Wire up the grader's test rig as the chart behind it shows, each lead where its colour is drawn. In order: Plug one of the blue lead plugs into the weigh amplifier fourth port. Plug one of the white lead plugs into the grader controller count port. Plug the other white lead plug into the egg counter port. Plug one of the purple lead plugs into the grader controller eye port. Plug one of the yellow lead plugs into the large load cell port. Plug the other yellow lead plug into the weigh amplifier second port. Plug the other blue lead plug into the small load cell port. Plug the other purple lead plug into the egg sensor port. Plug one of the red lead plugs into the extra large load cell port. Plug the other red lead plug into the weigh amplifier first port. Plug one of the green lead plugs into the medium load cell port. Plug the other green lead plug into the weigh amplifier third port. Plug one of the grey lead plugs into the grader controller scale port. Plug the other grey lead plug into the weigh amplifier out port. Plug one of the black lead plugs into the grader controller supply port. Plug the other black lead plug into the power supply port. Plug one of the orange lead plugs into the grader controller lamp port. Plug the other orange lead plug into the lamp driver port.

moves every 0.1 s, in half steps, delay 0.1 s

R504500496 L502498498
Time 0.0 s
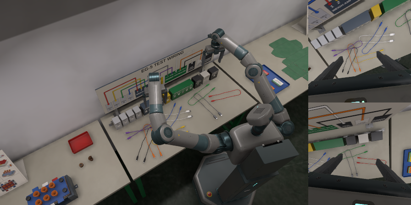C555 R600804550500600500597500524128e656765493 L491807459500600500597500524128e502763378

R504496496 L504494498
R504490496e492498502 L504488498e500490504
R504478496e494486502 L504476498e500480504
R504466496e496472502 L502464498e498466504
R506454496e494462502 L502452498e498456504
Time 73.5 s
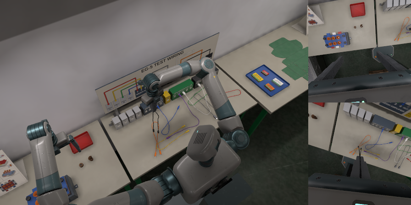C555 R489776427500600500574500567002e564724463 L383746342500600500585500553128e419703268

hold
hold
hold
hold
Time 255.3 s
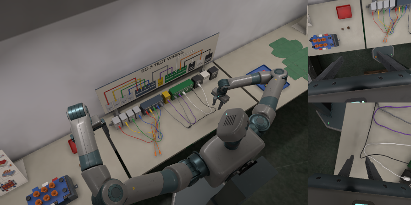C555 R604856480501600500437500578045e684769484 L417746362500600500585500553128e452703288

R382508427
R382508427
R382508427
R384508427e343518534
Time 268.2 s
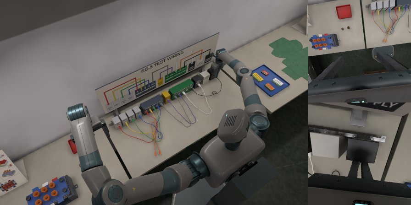C555 R625868573502600497586500552011e646781495 L417746362500600500585500553128e452703289

hold
hold
hold
hold
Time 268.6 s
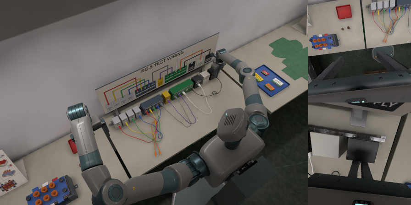C555 R625868573501600499585500552011e649780495 L417746362500600500585500553128e452703288

R496496500
hold
hold
R498496498
hold
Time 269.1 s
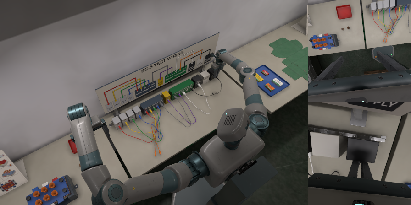C555 R625868573501600499585500552011e650780495 L417746362500600500585500553128e452703288

hold
hold
hold
R498496496
hold
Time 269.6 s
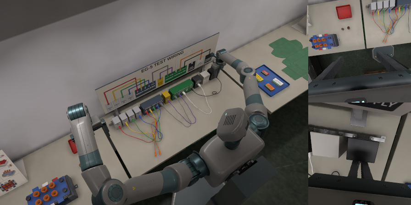C555 R625868573501600499586500552011e651780495 L417746362500600500585500553128e452703288

hold
R500496496
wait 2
R500496494
hold
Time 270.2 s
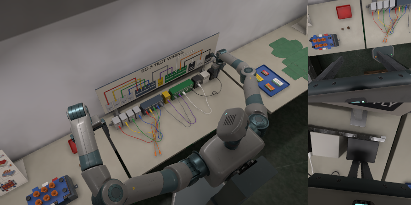C555 R625868573501600499586500552011e651780495 L417746362500600500585500553128e452703288

R502496492
hold
hold
hold
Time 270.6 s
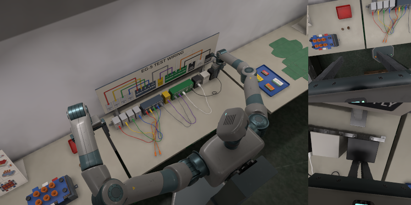C555 R625868573500600500585500552011e652780494 L417746362500600500585500553128e452703288

hold
R500496496500500500500
hold
hold
hold
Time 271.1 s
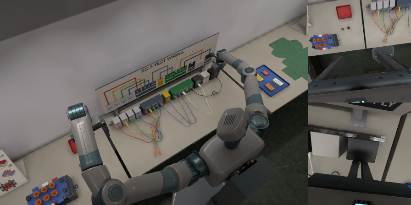C555 R625868573500600500586500552011e652780494 L417746362500600500585500553128e452703288

hold
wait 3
R500498496500500500510
hold
hold
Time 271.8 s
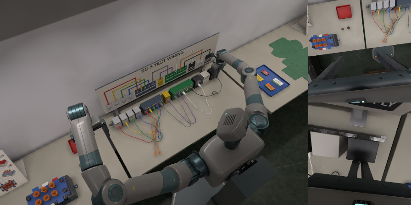C555 R625868573500600500586500552021e652780494 L417746362500600500585500553128e452703288

R502498498
hold
hold
hold
hold
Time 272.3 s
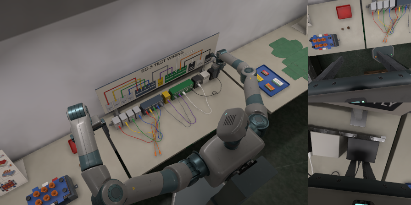C555 R625868573500600500586500552021e652780495 L417746362500600500585500553128e452703288

hold
hold
R502496496
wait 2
R502498496
hold
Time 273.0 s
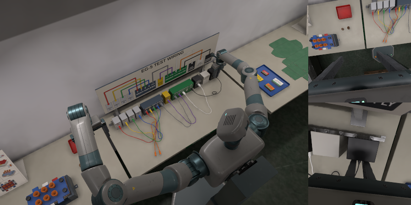C555 R625868573500600500585500552021e652780494 L417746362500600500585500553128e452703288

hold
R506474488
R513452474
R519444446500494500500
R522452416500490500503
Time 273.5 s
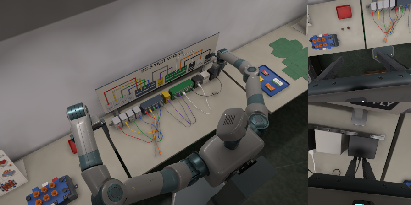C555 R626863570501600500585499552021e660776493 L417746362500600500585500553128e452703288

R498468394498476502500
R463482383498464502500e575478474
R431492380498452502500e544482483
R413498380498446500500
